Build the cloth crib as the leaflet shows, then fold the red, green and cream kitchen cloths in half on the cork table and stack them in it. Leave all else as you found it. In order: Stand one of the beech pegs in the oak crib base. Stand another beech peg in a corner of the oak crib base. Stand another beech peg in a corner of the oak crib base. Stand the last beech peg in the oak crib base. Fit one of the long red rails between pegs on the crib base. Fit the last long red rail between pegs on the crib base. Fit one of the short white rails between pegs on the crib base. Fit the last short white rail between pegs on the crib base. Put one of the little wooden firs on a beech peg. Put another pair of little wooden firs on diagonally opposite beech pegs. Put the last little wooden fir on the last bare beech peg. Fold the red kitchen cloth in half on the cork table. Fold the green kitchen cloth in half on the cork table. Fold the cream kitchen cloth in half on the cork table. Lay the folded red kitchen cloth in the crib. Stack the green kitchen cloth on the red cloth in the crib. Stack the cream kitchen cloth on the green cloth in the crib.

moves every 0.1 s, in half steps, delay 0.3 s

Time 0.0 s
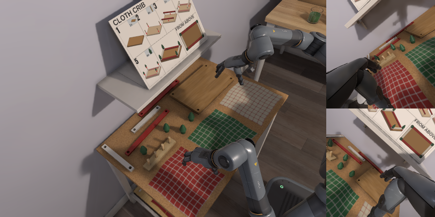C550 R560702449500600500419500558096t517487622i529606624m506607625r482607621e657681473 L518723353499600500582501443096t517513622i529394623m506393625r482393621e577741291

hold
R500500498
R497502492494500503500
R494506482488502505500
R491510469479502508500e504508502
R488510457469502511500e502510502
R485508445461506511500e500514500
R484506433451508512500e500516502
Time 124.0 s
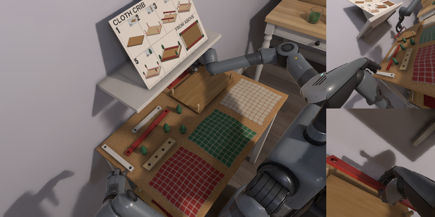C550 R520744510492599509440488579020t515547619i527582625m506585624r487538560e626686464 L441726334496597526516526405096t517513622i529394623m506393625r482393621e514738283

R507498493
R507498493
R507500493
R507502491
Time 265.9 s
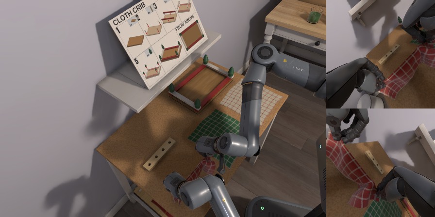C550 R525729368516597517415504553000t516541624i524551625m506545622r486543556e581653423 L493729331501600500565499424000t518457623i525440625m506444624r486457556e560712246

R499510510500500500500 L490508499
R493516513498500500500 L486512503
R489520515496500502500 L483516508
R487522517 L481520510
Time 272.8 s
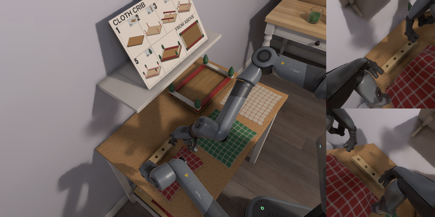C550 R501746390501600500415501553058t517509624i527584625m506584625r487540567e587663431 L468745353500600499565499424058t517491624i527416625m506416624r487460567e547707274

hold
hold
hold
hold
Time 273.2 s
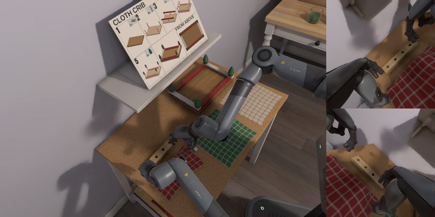C550 R500745390501600500415501553058t517509624i527584625m506584625r487540567e587663431 L468744353500600499565499424058t517491624i527416625m506416624r487460567e547707274

R505500494500496500500t500505500i500495500m500495500 L511500491500496500500t500494500i500505500m500505500
R513500487500494500500 L526500480500490500500
R522500480500490500500t500505500i500495500m500495500 L541500468500482500500i500505500m500505500
R528500474500486502500i500499500m500499500 L553500461500478500500t500497500i500501500m500501500
R531500469500482502500t501509499i500496500m500496499r500500498 L562500453500474500500t500491499i500504499m500504499r500500498
R533500467500482500500t500501500i500499500m500499500r500501500e509494507 L568502448500472500500t500499500i500501500m500501500r500500499
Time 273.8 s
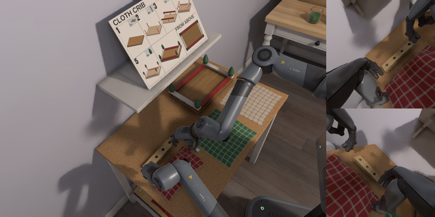C550 R502745388501600500413501550050t517513624i527580625m506580625r487540567e588663432 L471744350500600499569499427049t517486624i527420625m506420624r487460567e549709271

R533500465500482500500r500500501e507494507 L570502446500470498500t500502500r500500501
R533500465500482502500r500500501e507492507 L572502446500470498500r500500501
R533502465500480500500m500501500e506498505 L572502446498470498500
R533502465500480500500e507502507 L570502448498472498500
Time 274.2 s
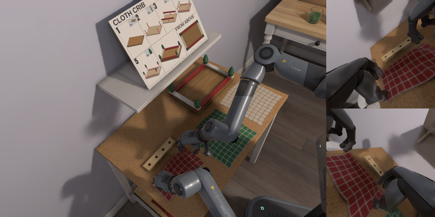C550 R509745382500600500408500538043t517518623i526577625m506577624r487541566e590662434 L484744340500600500582500442042t517481623i526423624m506423624r487460566e558717259

R535502465500482500500e504498506 L570502448498470498500
R533502467500482500500 L570504448500470498500
R527500470500484500500 L560502455500476500500
R524502476500488500500 L547502464498482500500
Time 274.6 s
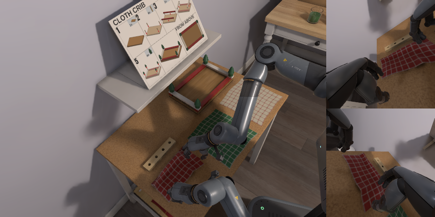C550 R516746374500600500403500525046t517516624i526578625m506578625r487540567e591662435 L499745328500600500592500462046t517485624i526422625m506422624r487460567e571723249

R515500485500492500500 L532502475498486498500
R509500491500494500500 L521502484498490498500
R506500496500496500500 L511502491500494498500
R504502498 L506502496
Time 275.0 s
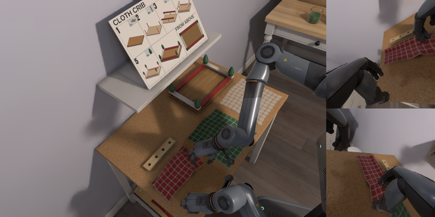C550 R522746368499600500401499514046t517516624i526578625m506578625r487540567e592662435 L511745319500600500598500478046t517485624i526422625m506422624r487460567e582726242

R502500498 L504500498
hold
hold
hold
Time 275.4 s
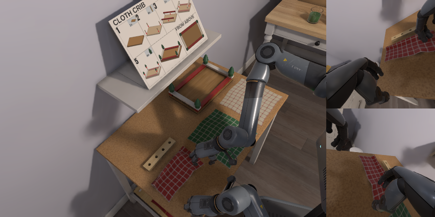C550 R523746367499600501401499512046t517516624i526578625m506578625r487540567e592662436 L513745317500600500598500482046t517485624i526422625m506422624r487460567e585727241

R500500498500498500500 B500500496
B500500487
B500500473
R500500504 B500500459
B500500447
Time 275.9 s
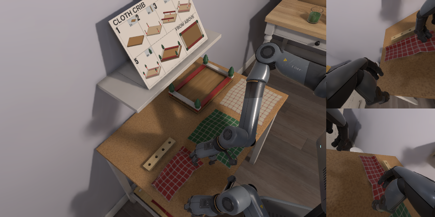C550 R523746367499600501401499512046t517516624i526578625m506578625r487540567e592662436 L514745318501600500598499481046t517485624i526422625m506422624r487460567e585727241

R502500504 L502500504 B499500438
R502500502 B499500431
B499500426
B500500423
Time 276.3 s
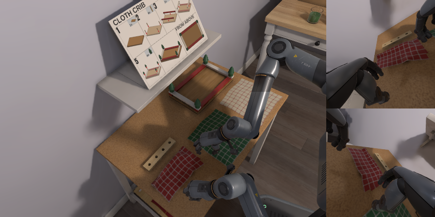C550 R530746383499600501403499524046t517516624i526578625m506578625r487540567e604662441 L514745335501600500595499469046t517485624i526422625m506422624r487460567e577727248

L500500502 B500500423
B499500426
B499500433
R502498498500502500500 B499500440
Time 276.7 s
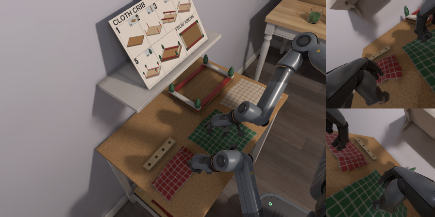C550 R548746409499600501412499547046t517516624i526578625m506578625r487540567e638662447 L521745367501600500584499446046t517485624i526422625m506422624r487460567e559727269

L500498498 B499500449
R498500500500500500500 L498500498 B499500461
R498500498 B499500475
L498500496 B499500489
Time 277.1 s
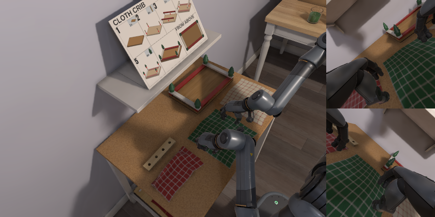C550 R566746425500600501423499563046t517516624i526578625m506578625r487540567e661662446 L532745388501600500573499432046t517485624i526422625m506422624r487460567e551727286

R498500496
hold
hold
hold
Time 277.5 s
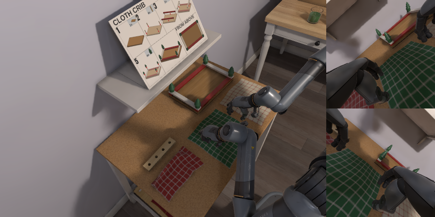C550 R571746428499600501426499567046t517516624i526578625m506578625r487540567e667662445 L535745393501600500570499428046t517485624i526422625m506422624r487460567e550727290

hold
R500504500 L500504500
R498510500 L498512500
R498518502 L498518502
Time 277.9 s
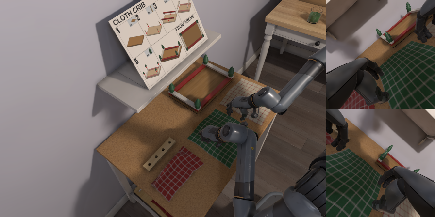C550 R571746428500600501425499567046t517516624i526578625m506578625r487540567e667662445 L535745393501600500570499429046t517485624i526422625m506422624r487460567e550727289

R498524502 L498522502
R498528502 L496528502
R496530502 L496530502
R496532504 L496530502
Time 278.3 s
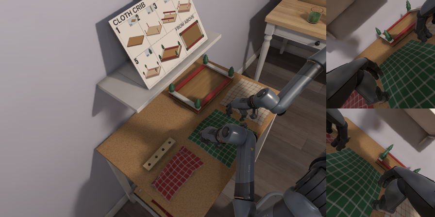C550 R570749428500600501425499567046t517516624i526578625m506578625r487540567e666664445 L534748393501600500570499429046t517485624i526422625m506422624r487460567e550727289

R496532502 L496530502
R498526500 L498526502
R500520500e494506499 L498520500
R500514500 L500514500
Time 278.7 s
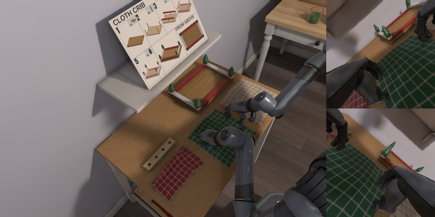C550 R569756429500600501425499567046t517516624i526578625m506578625r487540567e664669444 L533755394501600500570499428046t517485624i526422625m506422624r487460567e552728288

R500510500500500500500 L500512500
R500508500 L500508500
hold
Lm500499501
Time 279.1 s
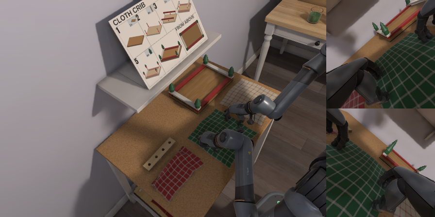C550 R569759429500600501425499567046t517516624i526578625m506578625r487540567e663670444 L533758394501600500570499428046t517485624i526422625m506422624r487460567e553728287

L500504500
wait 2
Rt500505500i500495500m500495500 Lt500495500i500505500m500505500
hold
Ri500495500m500495500 Lt500495500i500505500m500505500
R500506502t500505500i500495500m500495500 Lt500496500i499505500m500505500
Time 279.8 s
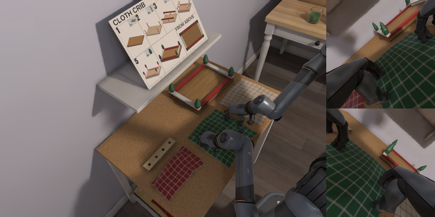C550 R569760429500600501425499567045t517516624i526577625m506577625r487540567e663671444 L533759394500600500570500428044t517484624i526423625m506423625r487460567e553728287

Ri500495500m500495500 Lt500496500i499505500m500505500
Rt500505500i500495500m500495500 Lt500496500i499506500m500505500
Rt501506500i500495500m500495500 Lt500496500i499506500m500505500
Rt501507500i500495500m500495500 Lt500496500i499507500m500505500
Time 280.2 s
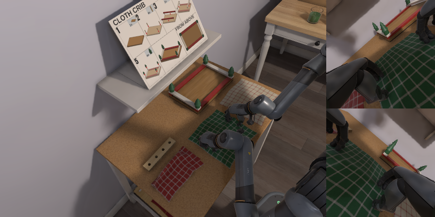C550 R569760429500600500425500567036t516518624i526570625m506571625r487540567e663671444 L533759394500600500570500428033t517478624i526428625m506430624r487460567e553728287

R500506502500500500500t501502500i500495500m500495500 Lt500496500i499507499m500505500
Ri500495500m500495500 Lt500496500i499508499m500505500
Ri500495500m500495500 Lt500496500i499507499m500505500
Ri499495500m500495500 Lt500495500m500505500
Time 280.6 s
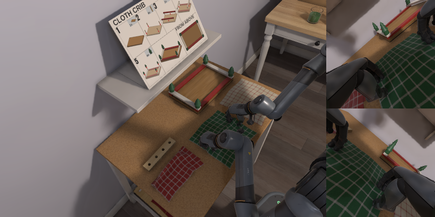C550 R569760429500600500425500566029t516519624i525564625m506565625r487540567e663671444 L533759394500600500570500428022t517474624i525434625m506436625r487460567e553728287

Ri499494500m500495500 Lt500495500i500505500m500505500
Ri499494500m500495500 Lt500494500i500504500m500505500
Ri499494500m500495500 Lt500494499i500504500m500505500
Ri499493500m500495500 Lt500493499i500505500m500505500
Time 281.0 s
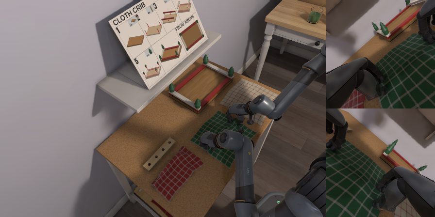C550 R569760429500600500425500566024t516518624i525558625m506559625r487540567e663671444 L533759394500600500570500428012t517470624i525441624m506442624r487460567e553728287

Ri499493499m500495500 Lt500493499i500505500m500505500
Ri499494499m500495500 Lt500495500i500505500m500505500
Rm500495500 Lt500494500i499506499m500506500
Rt501510499m500499499 L500506498t500495499i500503499m500502499
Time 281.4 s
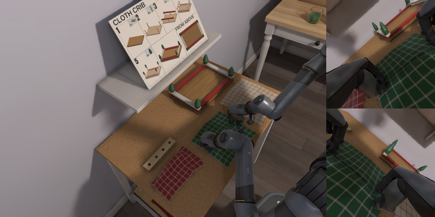C550 R569760429500600500425500566019t516518624i524553625m506554625r487540567e663671444 L533759394500600500570500428003t517465624i524445625m506447625r487460567e553728287

Rt501514498i500497499m500498498r500500498 Lt501489497i500506498m500505497r500500498
Rt501517497i500495498m500497498r500500497 Lt501485495i499508497m500507496r500500497
Rr500500497 Lr500500497
Rm500497499r500500497 Lr500500497
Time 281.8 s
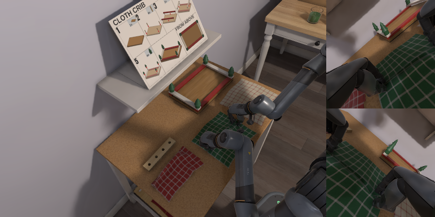C550 R569760429500600500425500566011t517521624i524548624m506549624r487540567e663671444 L533759394500600500570500428001t516465625i524448625m506448625r487460567e553728287

Ri500497499r500500497 Lr500500497
Rr500500497 Lr500500497
Rt500508499r500500497 Lr500500497
Rm500498499r500500497 Lr500500497
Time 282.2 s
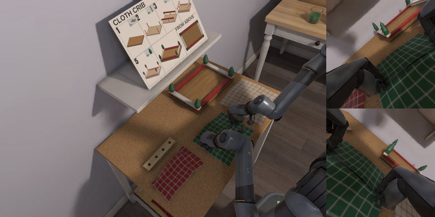C550 R569760429500600500425500566001t517530623i523547623m506547623r487540563e663671444 L533759394500600500570500428000t516464624i524448625m506449625r487460563e553728287

Rt501509498m500497499
R502502502t501512497i500495498m500495498r500501498 L502506498t502483495i499509497m500508497r500499498
R502500502t501513497i500494498 L502502498m500508496
R502496502 L504498496t502482494i499510496r500499499
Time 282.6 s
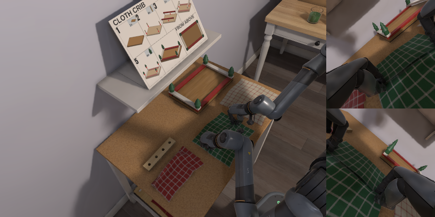C550 R569760429500600500425500566000t517530623i523547624m506547623r487540559e663671444 L533759394500600500570500428000t516464624i524448625m506449625r487460559e553728287

R504490500m500495498r500501499 L504494496r500499499
R506484497t501514496 L504488496r500499499
R506482496r500501499 L504482496r500499499
R506482496 L505480494
